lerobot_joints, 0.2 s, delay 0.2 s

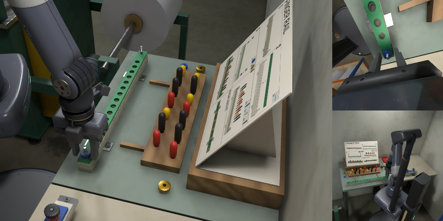R joints 35 38 116 0 25 -101, 325 -183 54, 0 -1 -100, 92 -40 1, 38. Torso joints 514. Base. Camera 389 -804 745, 15 72 -67, 99 -16 4
{"j1.pos": 34.6, "j2.pos": 38.3, "j3.pos": 116.0, "j4.pos": -0.4, "j5.pos": 25.3, "j6.pos": -100.6, "grip.pos": 34, "t1.pos": 514.1, "forward.pos": 0.0, "left.pos": 0.0, "turn_left.pos": 0.0}

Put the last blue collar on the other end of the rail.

{"j1.pos": 33.3, "j2.pos": 35.7, "j3.pos": 116.0, "j4.pos": -0.4, "j5.pos": 28.0, "j6.pos": -99.4, "grip.pos": 38, "t1.pos": 514.1, "forward.pos": -0.1, "left.pos": 0.0, "turn_left.pos": 0.0}
